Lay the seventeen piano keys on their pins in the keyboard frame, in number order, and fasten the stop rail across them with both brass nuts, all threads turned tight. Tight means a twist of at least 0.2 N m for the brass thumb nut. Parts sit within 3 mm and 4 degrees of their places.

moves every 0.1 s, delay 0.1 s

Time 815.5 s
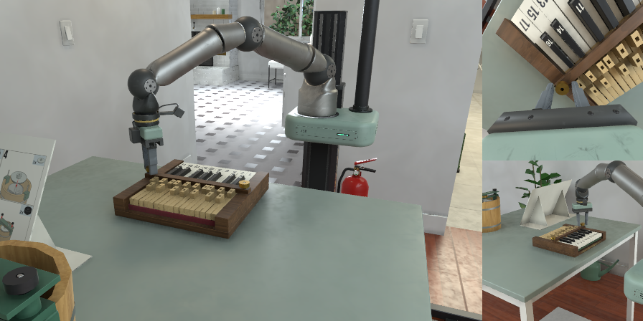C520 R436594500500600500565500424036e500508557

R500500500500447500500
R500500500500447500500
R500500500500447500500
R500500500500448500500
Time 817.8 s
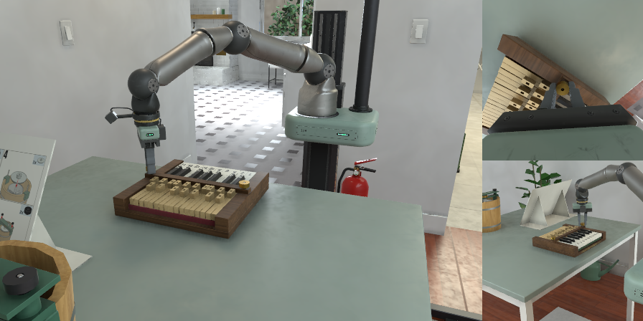C520 R436594500500600500468500595024e492511567

R500500499500546500500
R500500499500552500500
R500500499500553500500
R500500499500553500500
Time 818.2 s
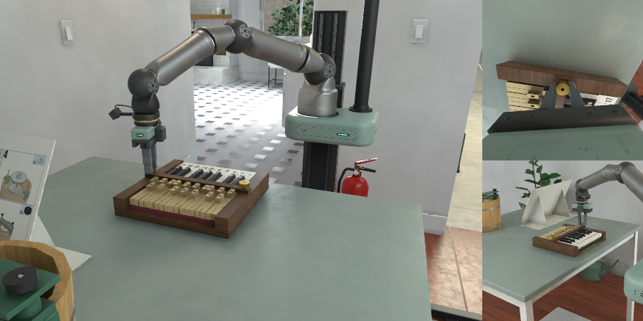C520 R436594500500600500521500598024e493510565

R500500499500553500500
R500500499500553500500
R500500499500553500500
R500500499500553500500
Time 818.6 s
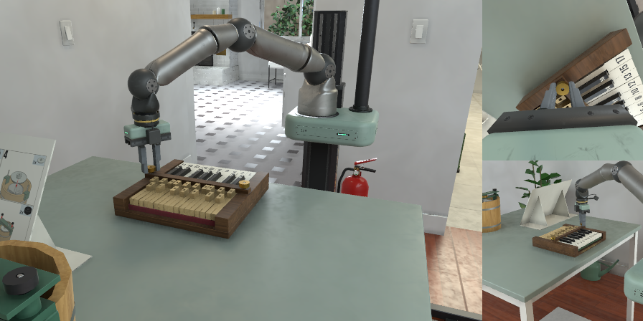C520 R436594500500600500586500551024e496509562

R500500499500553500500
R500500499500553500500
R500500499500553500500
R500500499500553500500
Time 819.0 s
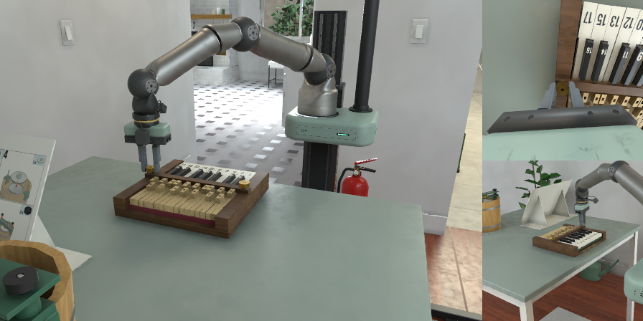C520 R436594500500600500593500463024e499508558

R500500499500553500500
R500500499500554500500
R500500499500553500500
R500500499500553500500
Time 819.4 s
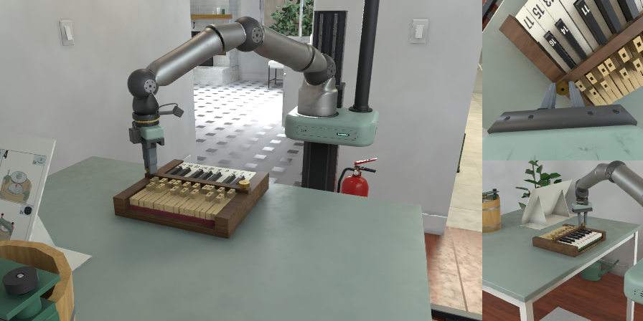C520 R436594500500600500545500411024e501508556

R500500499500554500500
R500500499500553500500
R500500499500553500500
R500500499500553500500
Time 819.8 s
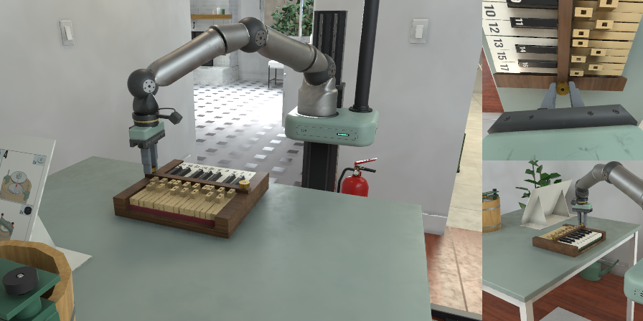C520 R436594500500600500466500406024e504509553

R500500499500553500500
R500500499500553500500
R500500499500553500500
R500500499500553500500
